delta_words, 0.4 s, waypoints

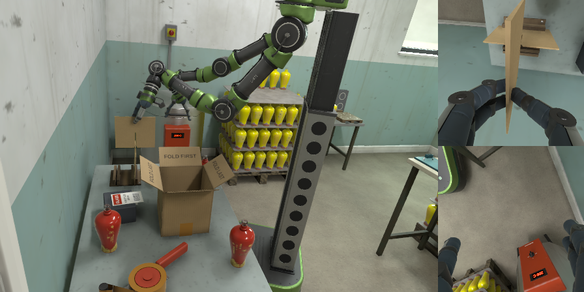R -184 626 1759, 0 100 0, -98 0 18, 126, tips 0 -75 146, 12 74 147, -12 74 147. L -317 487 1265, -42 91 2, 20 12 -97, 0, tips 0 6 144, 12 -8 146, -12 -8 146. Base. Camera 785, 5 41 91, 99 -11 0

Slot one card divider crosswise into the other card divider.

R right 0 L left 1 down 74 near 1 tipaway 0t500482490i500518491m500518491 B500500500
